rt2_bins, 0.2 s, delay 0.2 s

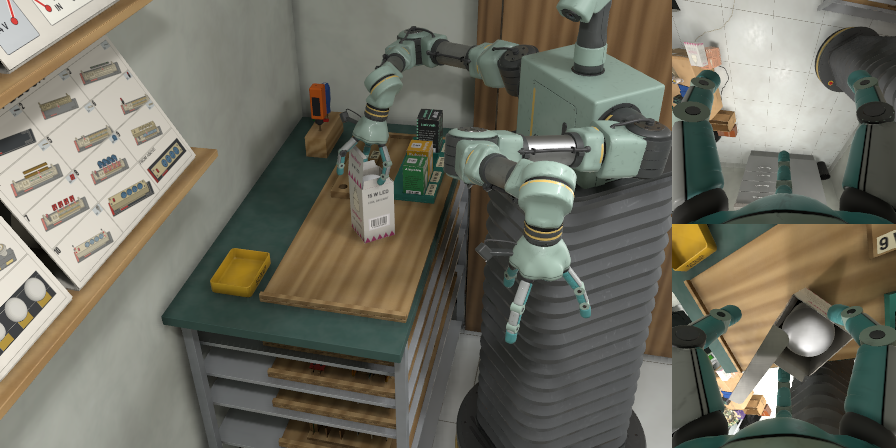R 418 -354 206, 29 1 -96, -96 -2 -29, 105, tips 0 -60 147, 53 31 147, -53 30 146. L 424 438 357, 0 0 -100, 0 -100 0, 142, tips 0 82 147, 71 -41 147, -71 -41 147. Base. Camera 1047 1276 1241, -26 -78 -57, -93 36 -6

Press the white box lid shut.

0 125 127 127 128 127 128 108 128 131 128 127 128 128 129 127 128 128 128 128 128 128 128 0 128 128 128 128 128 128 128 128 128 128 128 128
